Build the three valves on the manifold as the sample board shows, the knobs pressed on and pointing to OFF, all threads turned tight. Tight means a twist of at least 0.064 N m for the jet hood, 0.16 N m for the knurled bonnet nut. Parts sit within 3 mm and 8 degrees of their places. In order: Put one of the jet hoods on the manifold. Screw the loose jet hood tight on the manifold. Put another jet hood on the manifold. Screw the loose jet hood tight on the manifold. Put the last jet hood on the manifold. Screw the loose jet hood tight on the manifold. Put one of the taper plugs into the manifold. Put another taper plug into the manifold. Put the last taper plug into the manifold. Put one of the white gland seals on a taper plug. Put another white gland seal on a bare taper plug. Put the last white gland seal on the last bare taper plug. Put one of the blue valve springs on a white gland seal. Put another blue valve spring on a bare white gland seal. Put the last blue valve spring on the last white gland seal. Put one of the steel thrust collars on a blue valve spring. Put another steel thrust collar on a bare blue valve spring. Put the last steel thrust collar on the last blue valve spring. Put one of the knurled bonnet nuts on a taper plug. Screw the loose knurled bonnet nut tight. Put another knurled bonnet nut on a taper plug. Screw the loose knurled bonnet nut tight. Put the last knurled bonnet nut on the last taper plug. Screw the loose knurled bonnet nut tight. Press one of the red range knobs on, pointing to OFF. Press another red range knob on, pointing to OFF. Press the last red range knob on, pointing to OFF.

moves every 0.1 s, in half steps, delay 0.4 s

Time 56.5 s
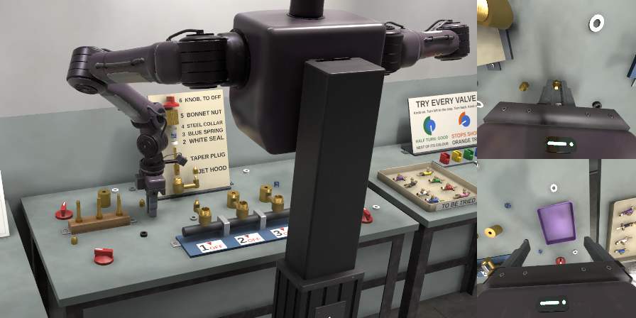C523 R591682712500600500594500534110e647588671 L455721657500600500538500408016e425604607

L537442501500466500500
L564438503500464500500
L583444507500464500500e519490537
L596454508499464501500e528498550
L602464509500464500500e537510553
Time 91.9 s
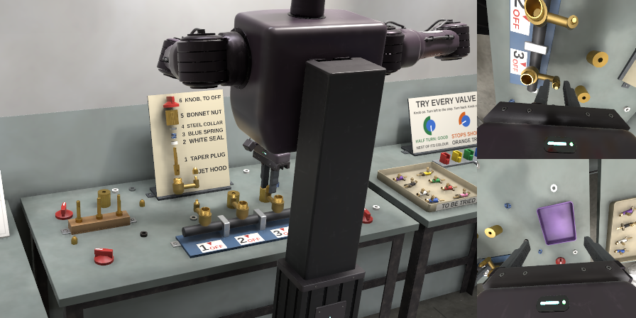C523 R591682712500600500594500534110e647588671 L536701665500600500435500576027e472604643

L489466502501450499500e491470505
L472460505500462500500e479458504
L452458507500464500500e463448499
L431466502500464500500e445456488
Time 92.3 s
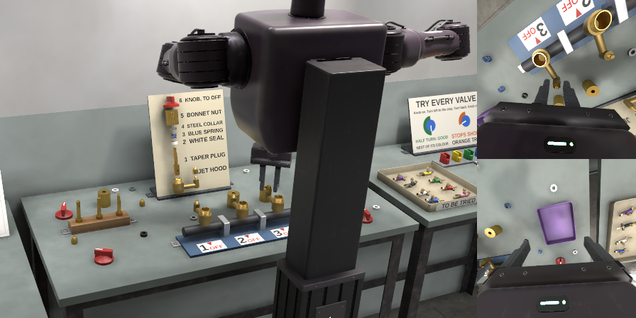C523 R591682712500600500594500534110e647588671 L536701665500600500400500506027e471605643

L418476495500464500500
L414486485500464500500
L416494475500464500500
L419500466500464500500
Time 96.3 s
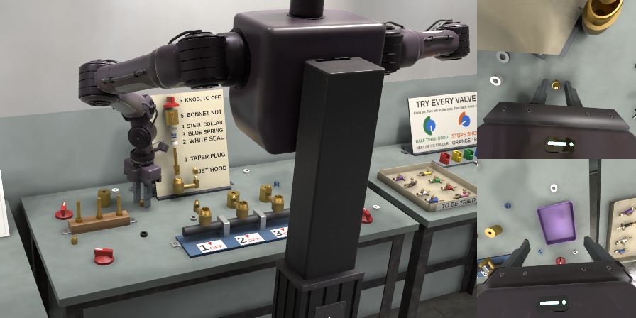C523 R591682712500600500594500534110e647588671 L446721671500600500577500436033e430612609

hold
hold
hold
hold
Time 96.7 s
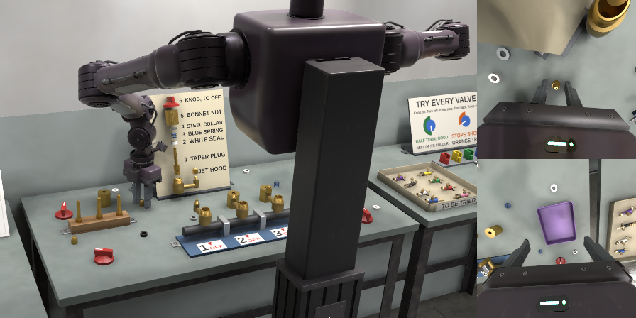C523 R591682712500600500594500534110e647588671 L446721670500600500579500438033e430613609

hold
L500500497501500501495
hold
L500500497500500500500
hold
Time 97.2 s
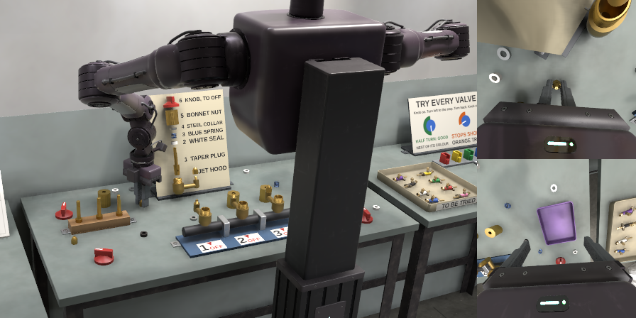C523 R591682712500600500594500534110e647588671 L446721671500600500579500438016e430613609

L500496497
L506478495500490500500
L513458493500478500500
L537444487500474500500
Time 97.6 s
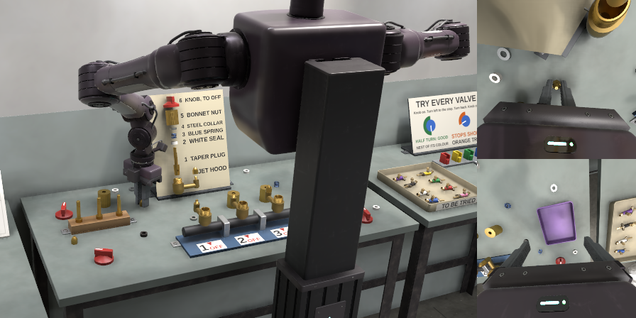C523 R591682712500600500594500534110e647588671 L446721671500600500579500438016e430613609

L559438481500474500500
L579442475500476500500
L587450473499476499500e505496511
L593458473499474499500e511488526
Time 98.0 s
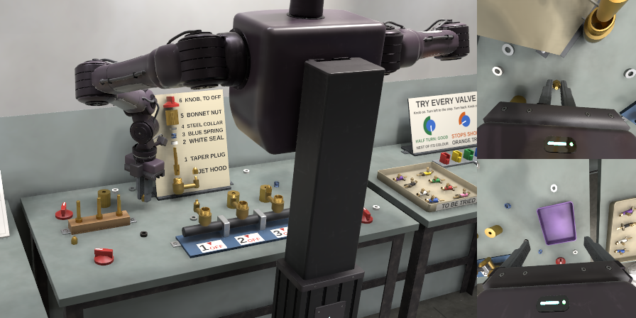C523 R591682712500600500594500534110e647588671 L448715670500600500585500447016e428611608

L596464473500474500500e516476540
L600470472500474500500e522466553
L598474470499474499500e529462560
L600478469499474499500e539462565
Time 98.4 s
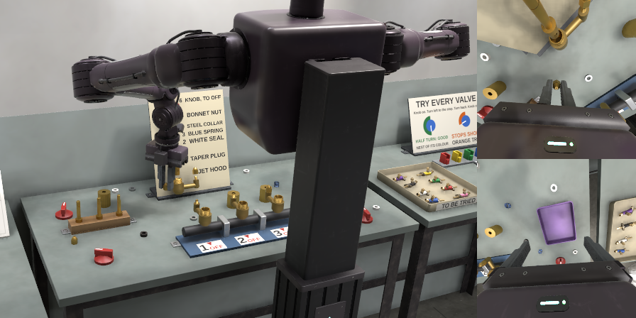C523 R591682712500600500594500534110e647588671 L466703665500600501593500464016e427610607

L598482470500474500500e548476562
L591488472500474500500e551500551
L584494473499474499500e551504545
L563504479500474497500e541498535
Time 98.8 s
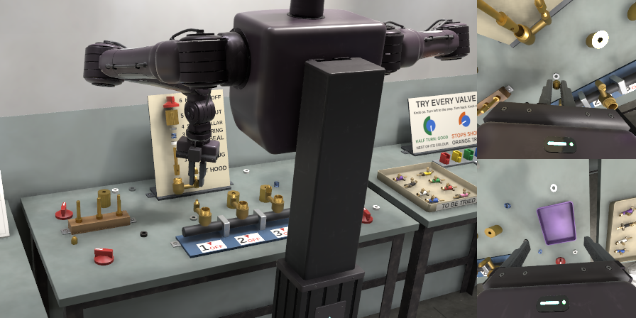C523 R591682712500600500594500534110e647588671 L488697660500600500599500483016e431603617

L540510487501476499500e530502524
L517508492500484500500
hold
L499498499
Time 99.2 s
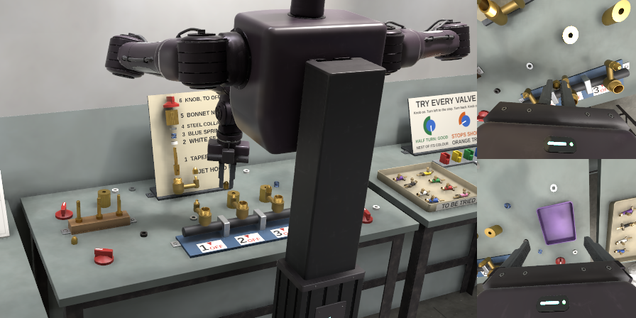C523 R591682712500600500594500534110e647588671 L508695654500600500600500502016e442601629

hold
hold
L500502497
L500508497
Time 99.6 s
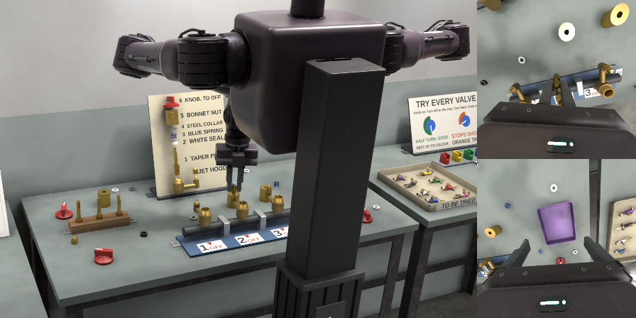C523 R591682712500600500594500534110e647588671 L511697653500600500599500512016e446601632

L499514496
L497514497
L499514499
L500512497
hold
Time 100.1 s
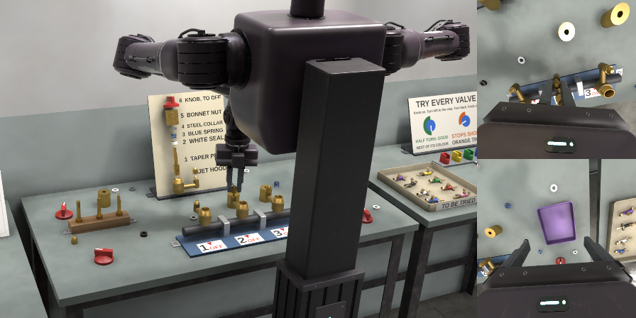C523 R591682712500600500594500534110e647588671 L512697653500600500599500512016e447602632

hold
L499504499500542500500
L499504499500586500500e504476510
L499504499500602500500
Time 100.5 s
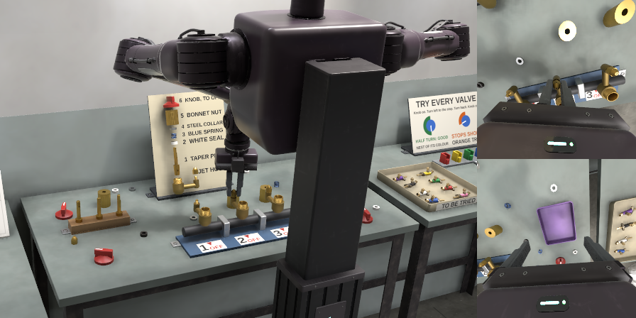C523 R591682712500600500594500534110e647588671 L511700653500600500599500512016e447603632

L497504497500604500500
L497504497500604500500e514470515
L497504497500604500500
L499504499500604500500
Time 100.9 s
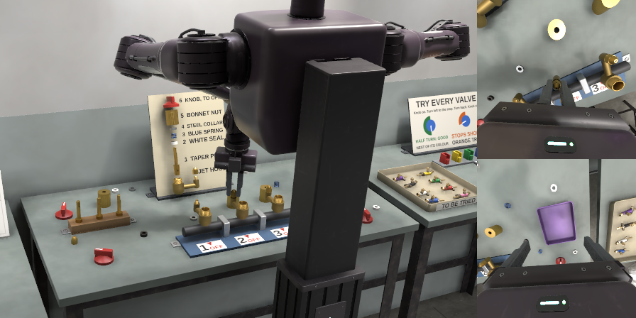C523 R591682712500600500594500534110e647588671 L511700653500600500598500480016e447601633

L499504499500604500500e517466515
L497502497503604500500
L497502497503604500500
L497502497500604500500e525468515
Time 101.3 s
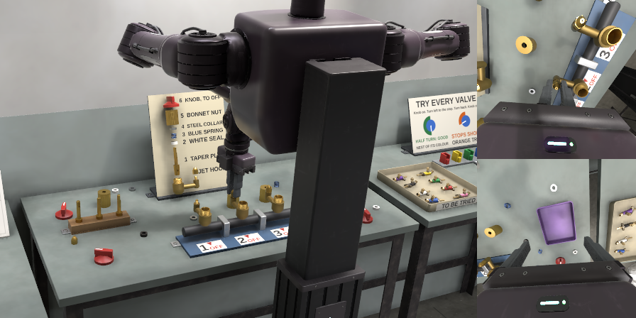C523 R591682712500600500594500534110e647588671 L511700653500600500556500417016e450594636

L497502497500604500500
L497502497501604501500e515484508
L497502497501604501500
L497502497500604500500e510498505
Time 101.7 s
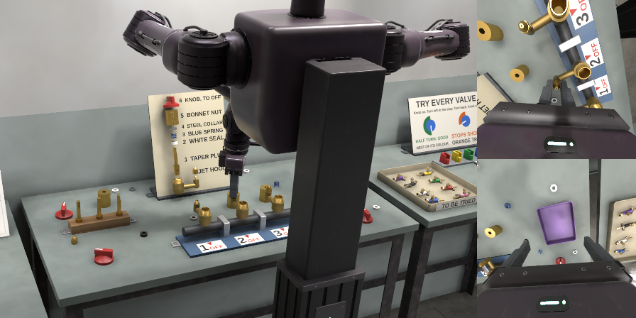C523 R591682712500600500594500534110e647588671 L512700653500600500482500402016e453587638

L497502497500604500500e504504502
Re497498503 L497502497500604500500e504504502
L497502497500604500500e500506500
L497502497501604499500e500502500
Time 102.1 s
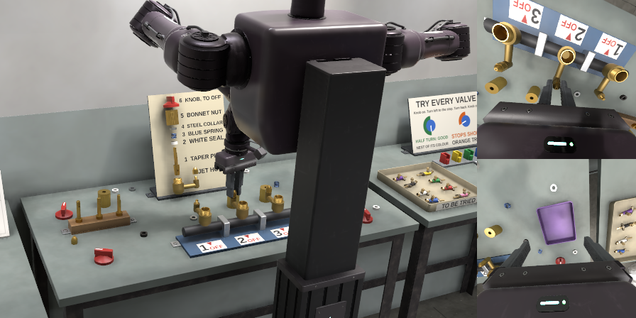C523 R591682712500600500594500534110e647588671 L512700653500600500418500443016e457582640

L497500497501602499500e500504500
L497500497501602501500e506502503
L497500497500604500500e504504502
L497500497500604500500e500504500
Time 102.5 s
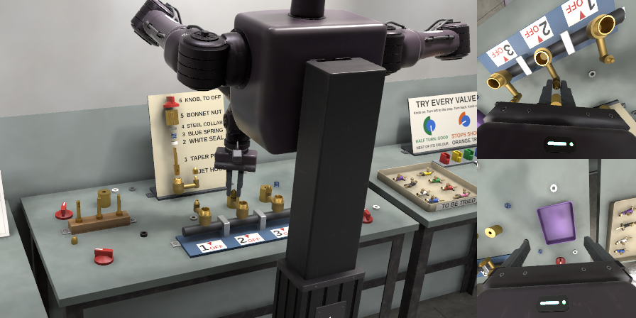C523 R591682712500600500594500534110e647588671 L512700653500600500402500518016e457582640

L497500497500602500500e504502502
L497500497500602500500e500504500
L497500497500602500500
L497500497500604500500e506496503
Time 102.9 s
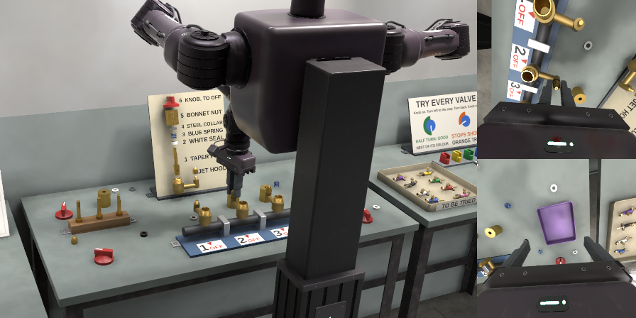C523 R591682712500600500594500534110e647588671 L512700653500600500443500582016e457582640

L497500497501604501500
L497500497500602500500e521480508
L497500497500596500511
L497500497500560500500
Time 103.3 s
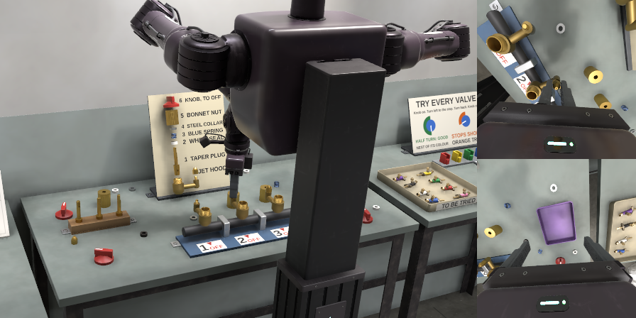C523 R591682712500600500594500534110e647588671 L512700653500600500517500599016e457581640

hold
hold
L497500497501500501500
L500498497
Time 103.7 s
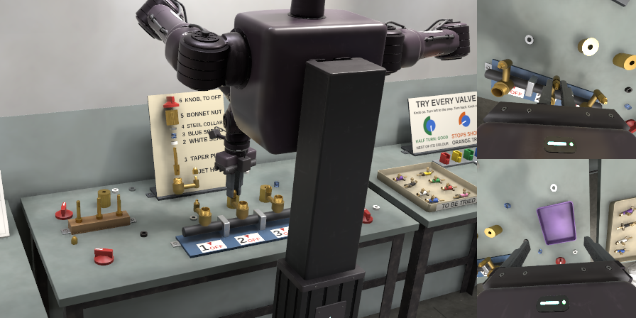C523 R591682712500600500594500534110e647588671 L512700653500600500580500559016e460577641

hold
hold
hold
hold
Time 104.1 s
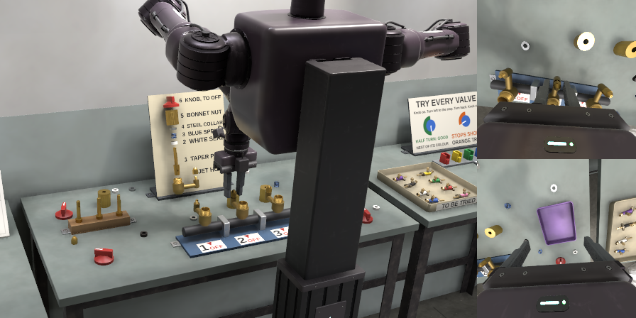C523 R591682712500600500594500534110e647588671 L511701653500600500585500552027e461576642

L499500499500456500500
L500500497500410500500
L500500497501396499500
L500498497501394499500
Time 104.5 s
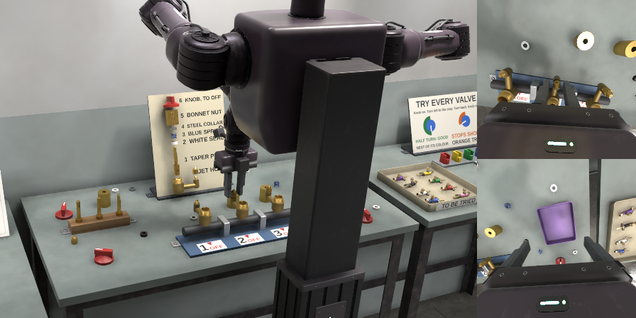C523 R591682712500600500594500534110e647588671 L511700653500600500585500552027e462576642

L499498499500394500500
L499500496500394500500
L500500497500394500500
L500500497500394500500
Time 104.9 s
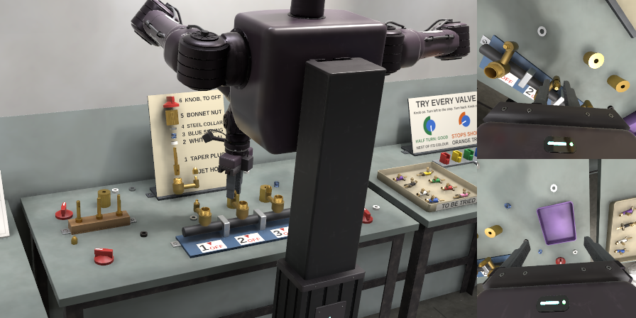C523 R591682712500600500594500534110e647588671 L511700653500600500538500592027e457582640

L499500499500394500500
L497498497500396500500
L499498499500396500500
L500500497501394501500e492524491
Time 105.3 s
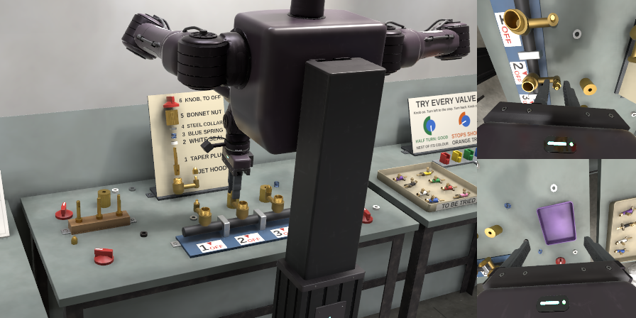C523 R591682712500600500594500534110e647588671 L512700653500600500460500592027e452590637

L500500497501394501500
L500498497500394500500
L500498497500394500500
L499500499500394500500e497514494
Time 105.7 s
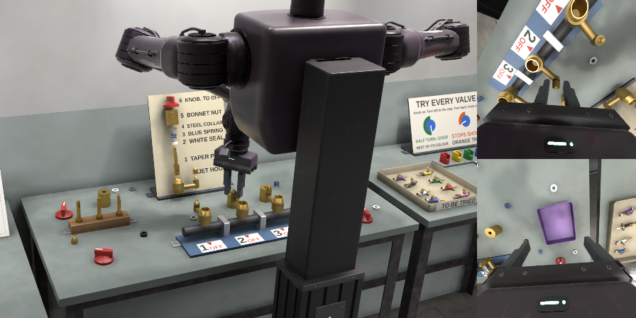C523 R591682712500600500594500534110e647588671 L511700653500600500406500535027e448597634

L497500497500394500500e500502500
L499498499500394500500e501506499
L500498497500394500500e501498501
L500500497500396500500e501498501
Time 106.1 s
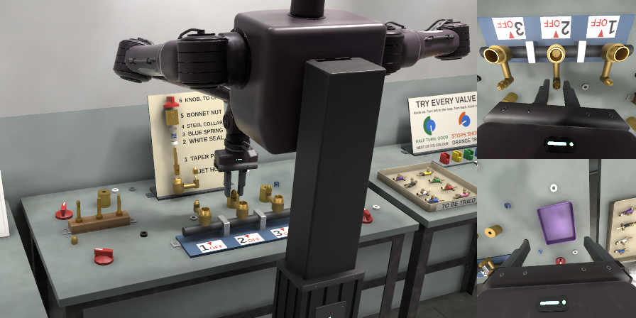C523 R591682712500600500594500534110e647588671 L512700653500600500410500456027e447604632

L500500497500396500500e503498503
L499500496500394500500
L499498496500394500500e501498501
L499498499500394500500
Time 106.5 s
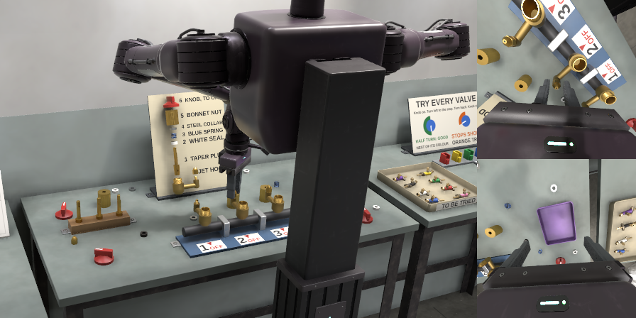C523 R591682712500600500594500534110e647588671 L511700653500600500470500405027e446604631

L500498500500394500500e504494504
L499500496500400500500
L500498497500440500500e500502500
L499500496500480500500
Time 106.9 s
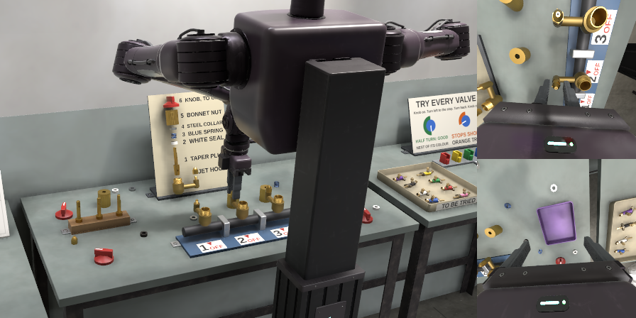C523 R591682712500600500594500534110e647588671 L511700653500600500547500412027e446604631

hold
L500498497500500500483
hold
hold
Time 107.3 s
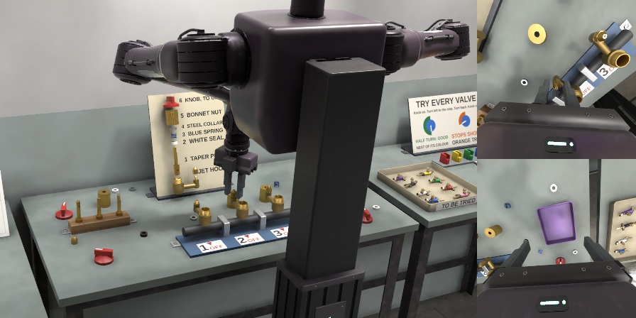C523 R591682712500600500594500534110e647588671 L511700653500600500588500452027e446605631

L499500499
hold
hold
L499500499500508500500
L499500499500544500500
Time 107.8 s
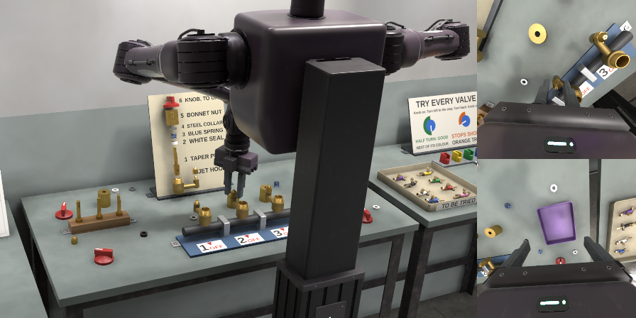C523 R591682712500600500594500534110e647588671 L511700653500600500588500452024e447605631

L499500499500584500494
L499498499500602500504e508468514
L500498497501606499500
L500498497500606500500
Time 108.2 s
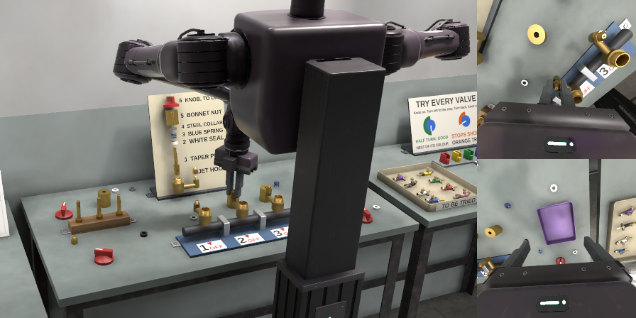C523 R591682712500600500594500534110e647588671 L511700653500600500584500446015e447604631

L500498497500606500500e515466516
L500498497501606499500
L500498497500606500500
L497498497500606500500e518466513
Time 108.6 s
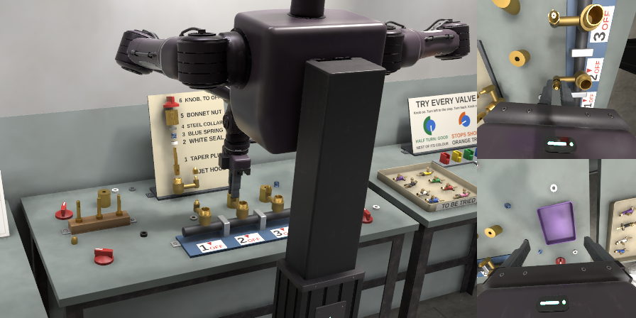C523 R591682712500600500594500534110e647588671 L511700653500600500523500403015e448599634

L497498497501606499500
L497498497500606500500
L497498497501606501500e528466515
L497498497501606501500
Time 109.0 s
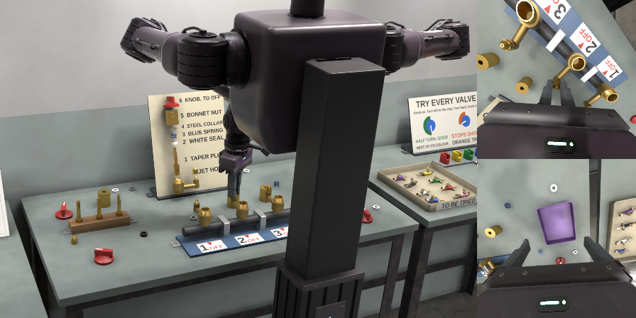C523 R591682712500600500594500534110e647588671 L511700653500600500446500416015e451592637

L497498497500606500500e510484505
L497498497500604500500e500502500
L497498497500606500500e504500502
L497498497500606500500e500500500
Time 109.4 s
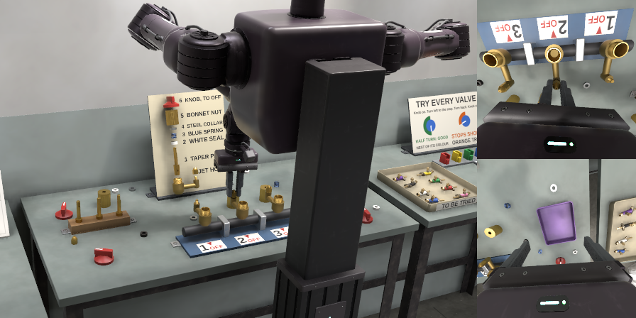C523 R591682712500600500594500534110e647588671 L512701653500600500402500481015e455584639

L497498497500606500500e500502500
L497498497500606500500e500502500
L497498497500606500500e500500500
L497498497500606500500e506494503
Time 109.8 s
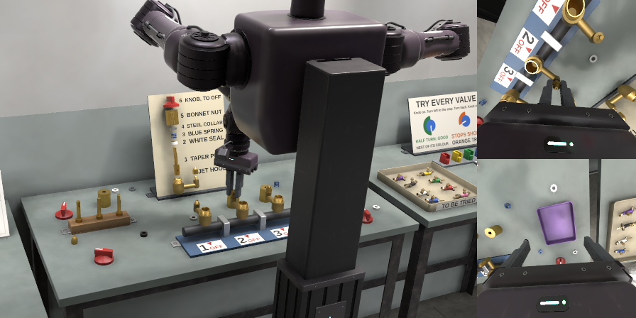C523 R591682712500600500594500534110e647588671 L512701653500600500424500565015e457582640

L497498497500606500500e501500501
L497498497500606500500
L497498497500606500500
L497498497500606500500
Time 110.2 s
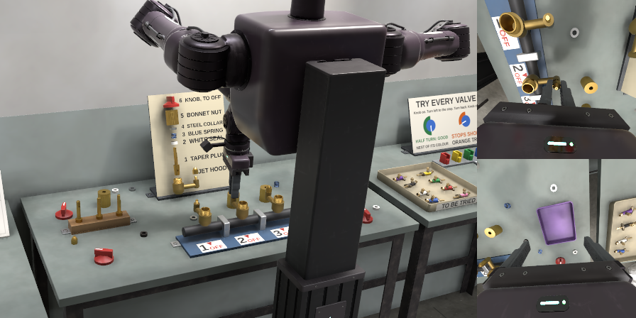C523 R591682712500600500594500534110e647588671 L512701653500600500485500599015e457582640

L497498497500598500512
L497498497501562501500
hold
hold
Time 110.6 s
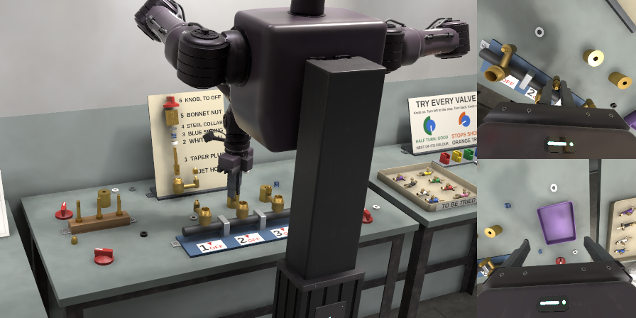C523 R591682712500600500594500534110e647587672 L512701653500600500561500580015e459579641

hold
hold
hold
hold
